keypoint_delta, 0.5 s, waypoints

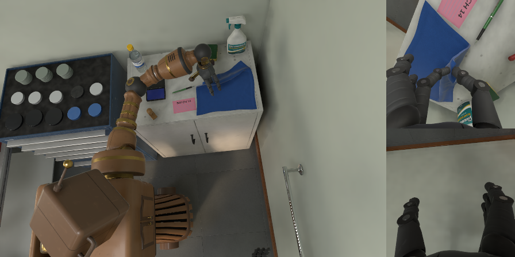R 160 1250 -238, 47 88 4, -8 0 100, 126, tips 0 -75 145, 23 74 147, 0 74 147, -23 74 147. L -74 1156 638, 0 100 -3, -60 2 80, 1, tips 0 11 145, 23 -78 145, 0 -7 147, -23 -78 145. Camera 1275, -12 94 31, 99 12 0

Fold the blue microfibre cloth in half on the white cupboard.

R500500500 L499511467492500498476501500t500468480i500500500m500543465r500500500
